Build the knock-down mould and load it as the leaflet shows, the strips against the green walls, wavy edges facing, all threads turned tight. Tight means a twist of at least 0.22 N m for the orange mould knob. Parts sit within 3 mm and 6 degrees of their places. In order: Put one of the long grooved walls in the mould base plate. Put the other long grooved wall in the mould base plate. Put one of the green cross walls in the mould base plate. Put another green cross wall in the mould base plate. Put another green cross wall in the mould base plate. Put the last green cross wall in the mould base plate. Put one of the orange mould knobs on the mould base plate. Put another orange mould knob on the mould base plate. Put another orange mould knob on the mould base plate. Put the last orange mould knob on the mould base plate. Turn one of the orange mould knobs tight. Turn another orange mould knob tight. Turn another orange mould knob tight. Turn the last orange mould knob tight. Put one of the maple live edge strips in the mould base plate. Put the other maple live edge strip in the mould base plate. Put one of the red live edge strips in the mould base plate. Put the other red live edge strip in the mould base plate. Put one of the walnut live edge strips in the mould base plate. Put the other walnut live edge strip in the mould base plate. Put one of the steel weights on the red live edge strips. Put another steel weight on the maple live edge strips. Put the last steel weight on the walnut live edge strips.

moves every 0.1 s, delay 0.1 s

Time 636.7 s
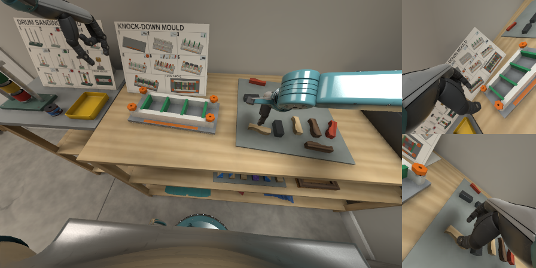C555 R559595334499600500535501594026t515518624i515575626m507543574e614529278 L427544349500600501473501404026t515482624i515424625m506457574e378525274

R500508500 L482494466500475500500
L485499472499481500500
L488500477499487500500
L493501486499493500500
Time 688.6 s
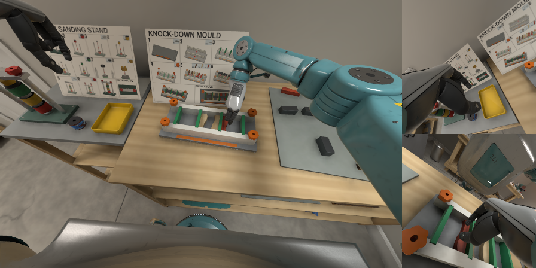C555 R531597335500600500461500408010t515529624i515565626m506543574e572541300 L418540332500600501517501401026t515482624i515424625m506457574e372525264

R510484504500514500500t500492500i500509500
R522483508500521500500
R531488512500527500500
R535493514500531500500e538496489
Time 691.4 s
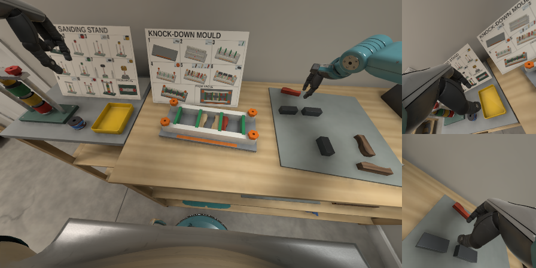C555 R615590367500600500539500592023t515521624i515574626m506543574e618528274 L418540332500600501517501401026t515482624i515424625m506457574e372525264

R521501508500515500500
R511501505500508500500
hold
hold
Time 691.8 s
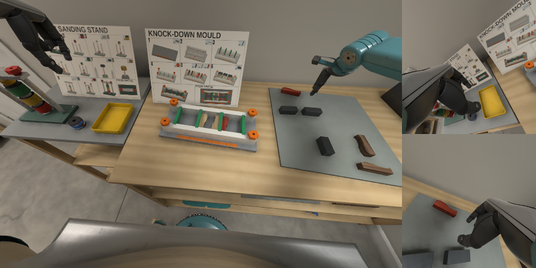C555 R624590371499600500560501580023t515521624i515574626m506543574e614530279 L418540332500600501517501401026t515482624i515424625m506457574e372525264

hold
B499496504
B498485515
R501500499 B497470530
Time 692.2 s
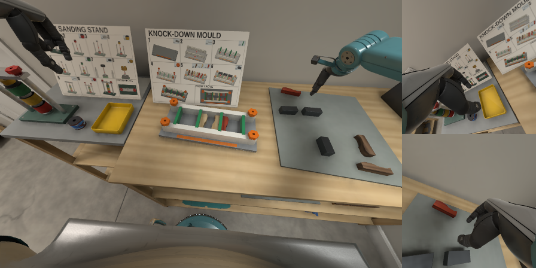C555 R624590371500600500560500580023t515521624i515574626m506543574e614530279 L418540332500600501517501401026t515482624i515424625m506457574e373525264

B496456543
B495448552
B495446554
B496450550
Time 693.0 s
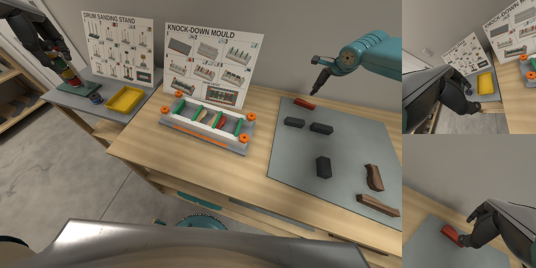C555 R624591371500600500560500580023t515521624i515574626m506543574e613530279 L418540332500600501517501401026t515482624i515424625m506457574e372525264

hold
hold
hold
hold
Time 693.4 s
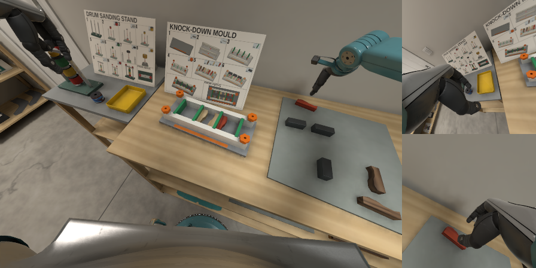C555 R624590371500600500560500580023t515521624i515574626m506543574e614530279 L418540332500600501517501401026t515482624i515424625m506457574e373525264

hold
R501513500
R503526500
R503534500
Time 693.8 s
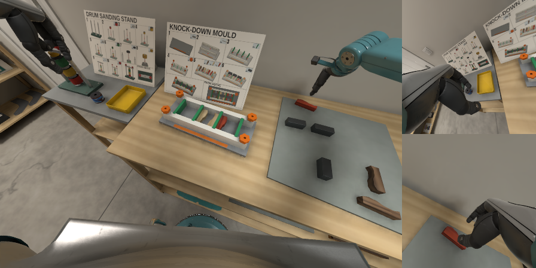C555 R625592371500600500560500580023t515521624i515574626m506543574e614531279 L418540332500600501517501401026t515482624i515424625m506457574e373525264

R502533500
R501528499
R501521499
R500512500
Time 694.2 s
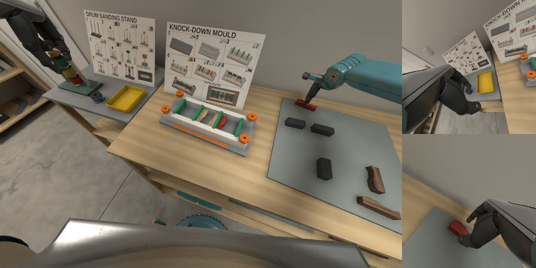C555 R625606371500600500560500580023t515521624i515574626m506543574e612537281 L418540332500600501517501401026t515482624i515424625m506457574e372525264

hold
hold
hold
hold
Rt500503500i500496499
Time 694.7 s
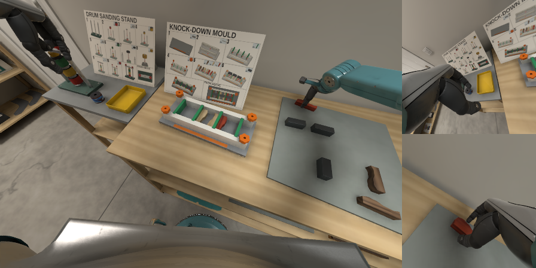C555 R625609371500600500560500580023t515521624i515574626m506543574e612539281 L418540332500600501517501401026t515482624i515424625m506457574e372525264

Rt500506500i500494499
hold
Rt500504500i500496500
Rt500504500i500497500
Ri500497500
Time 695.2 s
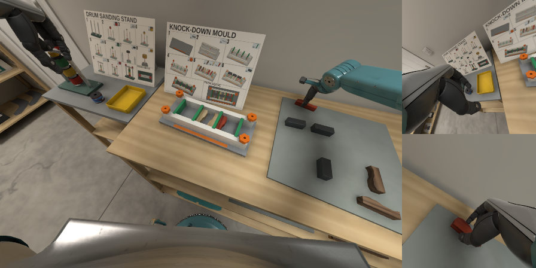C555 R625609371500600500560500580014t515526624i515568625m506543574e612539281 L418540332500600501517501401026t515482624i515424625m506457574e372525264

Rt500504500i500496500
Rt500501500i499500500
Rt501506499i501495499m500500499
Rt501512497i502489497m500500497
R500499500t501515496i502485496
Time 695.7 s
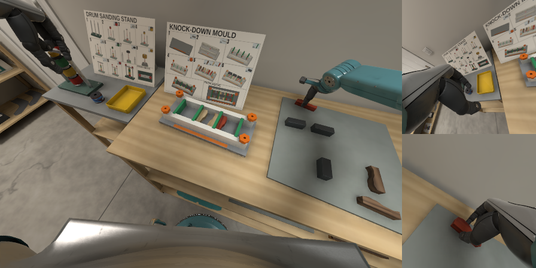C555 R625608371500600500560500580011t515529624i515567625m506543574e612539281 L418540332500600501517501401026t515482624i515424625m506457574e372525264

R500494500m500500497
R500488500t501515495i502485495m500500497
R500485500m500500497
R500484500i502485496m500500497e502490498
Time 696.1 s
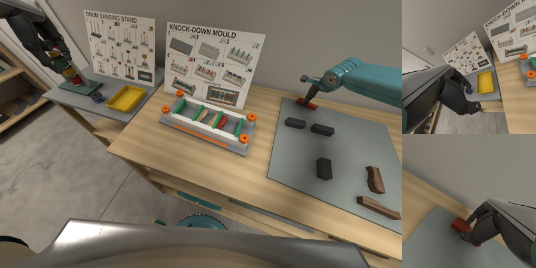C555 R625606371500600500560500580009t515530624i515565625m506544570e612538280 L418540332500600501517501401026t515482624i515424625m506457574e372525264

R500482500500498500500i502486496m500500497e503488497
R498478499500495500500
R493473496500490500500m500500497
R485471492500484500500
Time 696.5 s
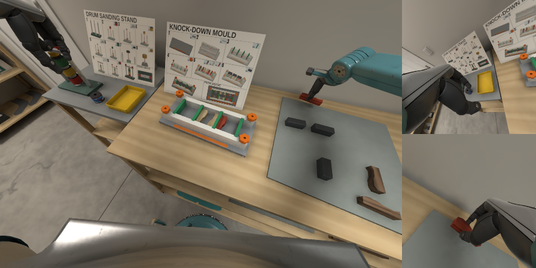C555 R625598371500600500557500582009t515530624i516565625m507544566e614533279 L418540332500600501517501401026t515482624i515424625m506457574e372525264

R474476485500477500500
R463485479500472500500m500501498
R459493477500469500500e516495479
R458498476499468501500
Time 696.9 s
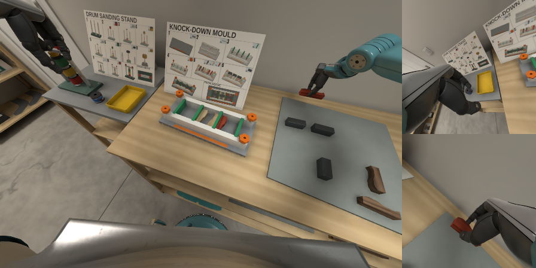C555 R615589365501600500529499596009t515530624i516565625m507544564e621529270 L418540332500600501517501401026t515482624i515424625m506457574e372525264

R459500477499467501500
R460500478499466501500
R462501478499466501500
R462501479500467501500
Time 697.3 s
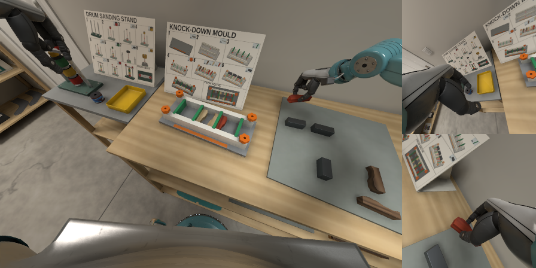C555 R597588355501600500482500598009t515530624i516565625m507545563e626529264 L418540332500600501517501401026t515482624i515424625m506457574e372525264

R461501479500467500500e500502500
R461501478500467500500
R460500478499467501500
R459501477499467501500
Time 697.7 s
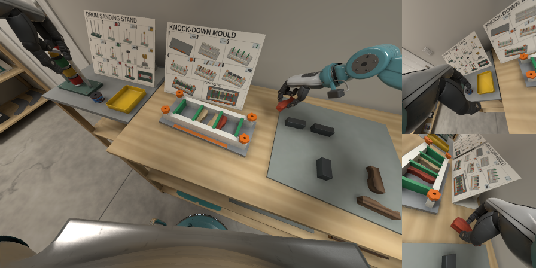C555 R581588346501600501438500578009t515530624i516565625m507545562e626531263 L418540332500600501517501401026t515482624i515424625m506457574e372525264

R457501477499468501500
R458501477499470500500
R463500479500475500500e490500514
R468500482500481500500e491498512
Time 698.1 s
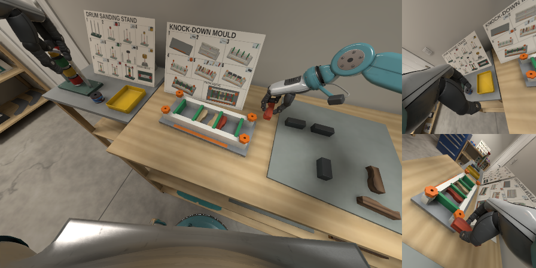C555 R564588337500600500409500542009t515530624i516565625m507545562e623533268 L418540332500600501517501401026t515482624i515424625m506457574e372525264

R475500486499487500500
R481500490499491501500
R490500495500495501500
hold
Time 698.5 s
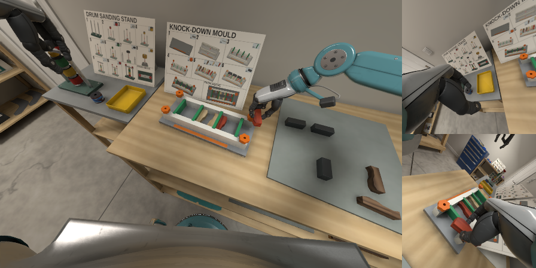C555 R552588330500600500402500521009t515530624i516565625m507545562e620533272 L418540332500600501517501401026t515482624i515424625m506457574e372525264

R500500499
hold
B500501499
B501508495
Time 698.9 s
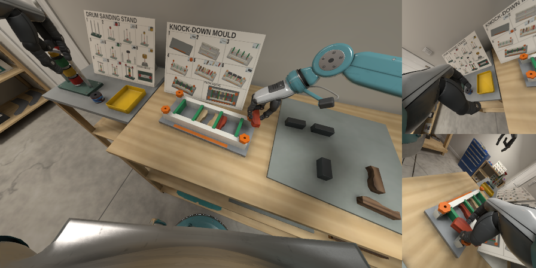C555 R551588330500600500402500520009t515530624i516565625m507545562e620533272 L418540332500600501517501401026t515482624i515424625m506457574e372525264

B503519487
B505532478
B507544469
B509553463
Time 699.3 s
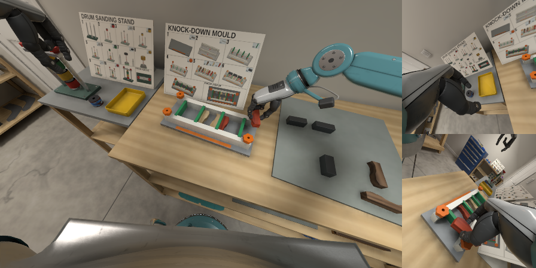C555 R551588330500600500402500520009t515530624i516565625m507545562e621533273 L418540332500600501517501401026t515482624i515424625m506457574e374525262

Rt503514496i502485495 B510558460
B510560459
B510558460
B509553463
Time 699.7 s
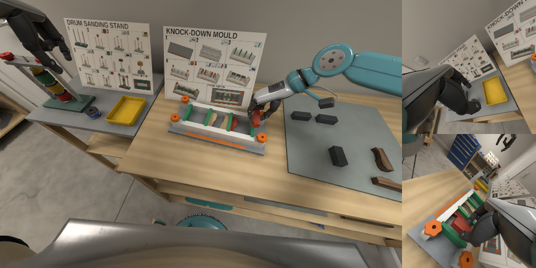C555 R552588330500600500402500520009t516530624i516565625m507545562e622533274 L418540332500600501517501401026t515482624i515424625m506457574e375525262

B507545468
B505535475
B504523484
Rt500515496 B502509493
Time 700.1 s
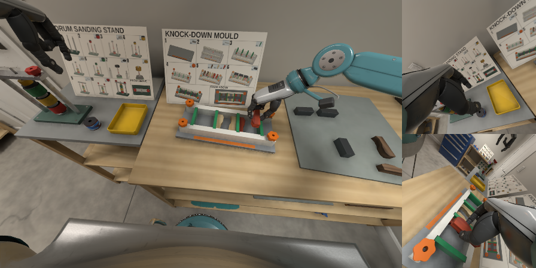C555 R552588330500600500402500520009t516530624i515565625m507545562e621533273 L418540332500600501517501401026t515482624i515424625m506457574e374525263

hold
hold
hold
hold
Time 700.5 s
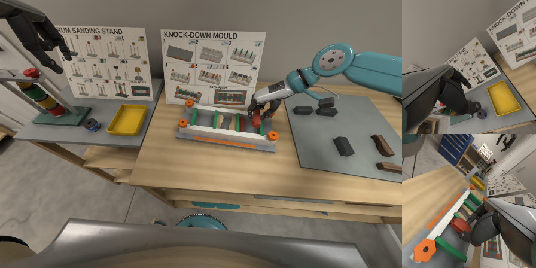C555 R551588330500600500402500520010t515530624i516565625m507545562e619533273 L418540332500600501517501401026t515482624i515424625m506457574e372525265

hold
hold
hold
hold
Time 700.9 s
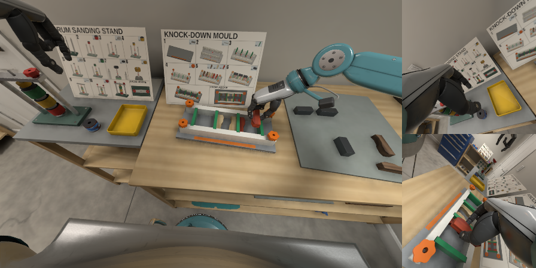C555 R552588330500600500402500520010t515530624i516565625m507545562e620533272 L418540332500600501517501401026t515482624i515424625m506457574e372525264

R499505500
R499510501500499500500
R498513501
R498513501500499500500
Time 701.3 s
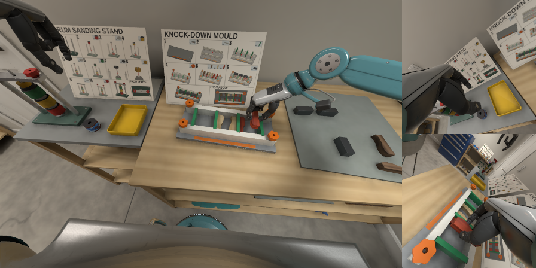C555 R551591330500600500402500519010t515530624i516565625m507545562e620534273 L418540332500600501517501401026t515482624i515424625m506457574e372525264

R499510500
R500507500
hold
hold
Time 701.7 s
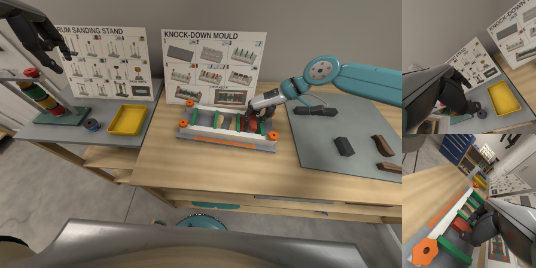C555 R551595330500600500402500518010t515530624i516565625m507545562e619536274 L418540332500600501517501401026t515482624i515424625m506457574e372525264

hold
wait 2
R501499501494500500500
R502499502489500500500
R500502502492500501500
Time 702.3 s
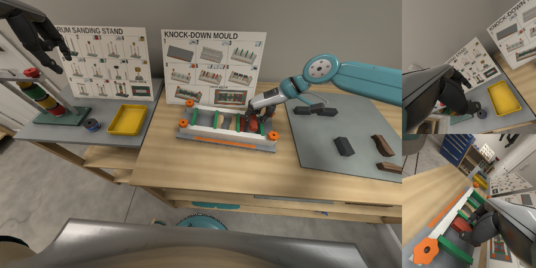C555 R551595330500600495402501518010t515530624i516565625m507545562e618536274 L418540332500600501517501401026t515482624i515424625m506457574e372525264

R500506501
R501505501
R501504503
R500505502
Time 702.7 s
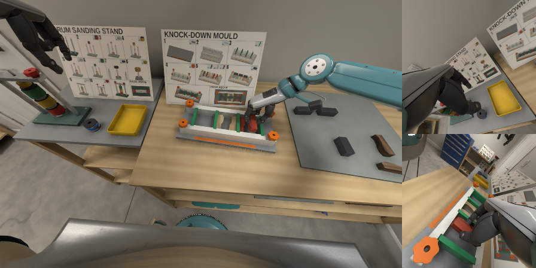C555 R551596331499599490402501518010t515530624i516565625m507545562e616538277 L418540332500600501517501401026t515482624i515424625m506457574e372525264

R500507500501500499500
R500508499503500499500
R500508498506500499500
R500508497508500499500
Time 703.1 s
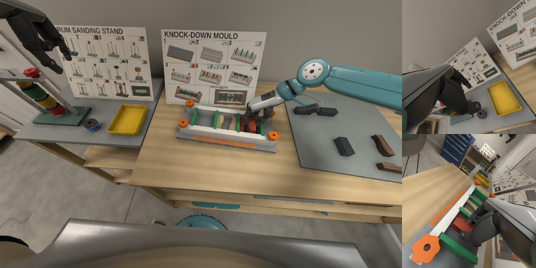C555 R551599331500600493402501518010t515530624i516565625m507545562e616539277 L418540332500600501517501401026t515482624i515424625m506457574e372525264

R499508497507500499500e506497493
R499508498504500499500
R500506499
R500505499
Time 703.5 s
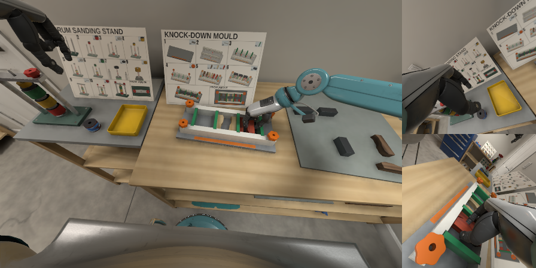C555 R551603330502600501402501518010t515530624i516565625m507545562e618539274 L418540332500600501517501401026t515482624i515424625m506457574e372525264

R500504500
hold
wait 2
Rt501508498i501493498
Rt499500500i500499500
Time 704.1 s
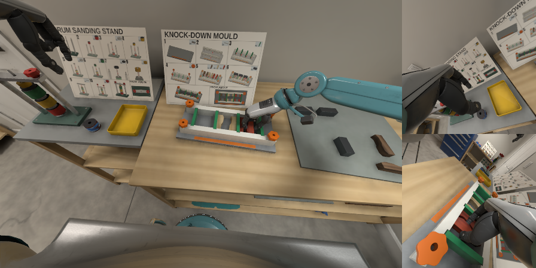C555 R551604330502600501402501518010t515530624i516565625m507545562e618540274 L418540332500600501517501401026t515482624i515424625m506457574e372525264

Rt500499500i500501500
Rt500498500i500501500
Rt500498500i500502500
hold
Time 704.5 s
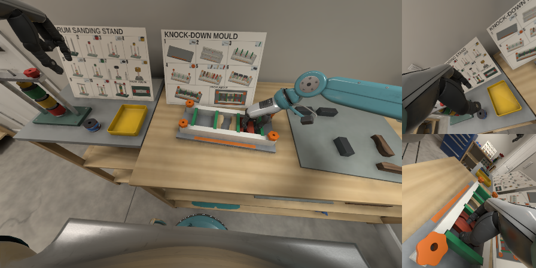C555 R551604330502600501402501518013t515528625i515567625m507545562e618539274 L418540332500600501517501401026t515482624i515424625m506457574e372525264

hold
hold
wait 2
R500498500
R500495500i500501500
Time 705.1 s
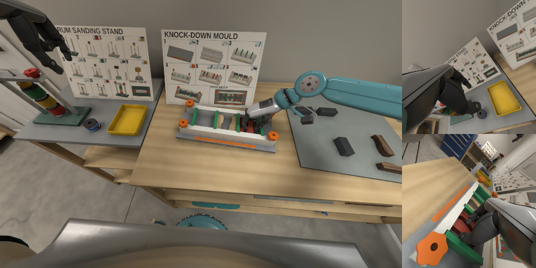C555 R551604330502600501402501518014t515526625i515567625m507545562e618539274 L418540332500600501517501401026t515482624i515424625m506457574e372525264

R500493500t500499500m500499503
R500492500m500499506
R499494501500492500500
R498497502500478500500m500500506
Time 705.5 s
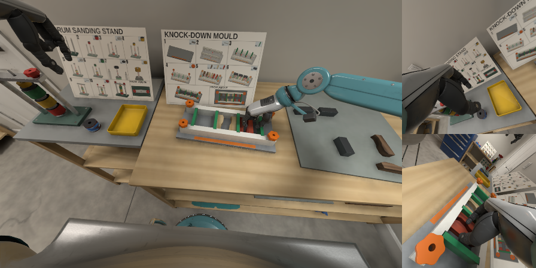C555 R551601330502600501401501517015t515526624i515568625m507543567e618539274 L418540332500600501517501401026t515482624i515424625m506457574e372525264

R497500503500467500500m500500506
R497500504500463500500e473505526
R497500504499462500500e469503526
R496500504499462500500m500500501e465502526
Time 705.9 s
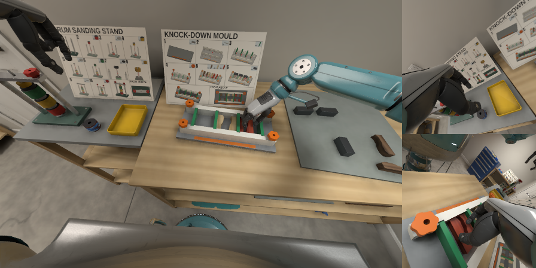C555 R550600331500600502405501470015t515526624i515568625m507543573e611541281 L418540332500600501517501401026t515482624i515424625m506457574e372525264

R496501504500462500500
R497500504500463499500
R497500504500463499500
R496500504500462499500
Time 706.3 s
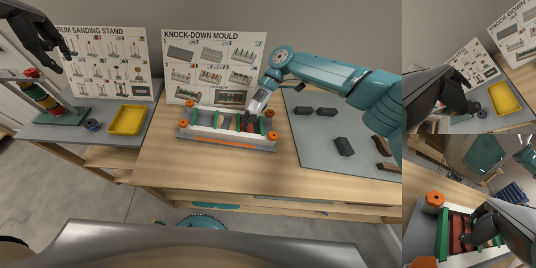C555 R549600333499600501434500425015t515526624i515568625m507543574e596542292 L418540332500600501517501401026t515482624i515424625m506457574e372525264

R497502503500470499500
R499506501
R501508500500497499500e495500502
R501509500
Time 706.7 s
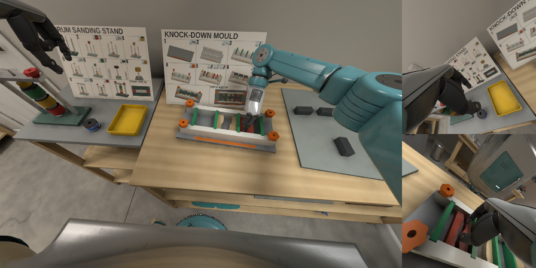C555 R548602334499600500463500407015t515526624i515568625m507543574e584543297 L418540332500600501517501401026t515482624i515424625m506457574e373525264

R500508501
R501508500
R504506500
R506506499t500499500
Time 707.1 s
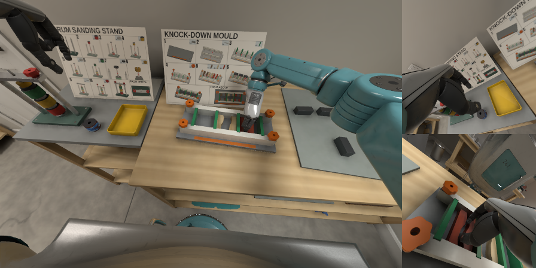C555 R548605334500600500463500407015t515526625i515568625m507543574e583544297 L418540332500600501517501401026t515482624i515424625m506457574e372525264

R508504498
R509502498
R508501499
R506501499
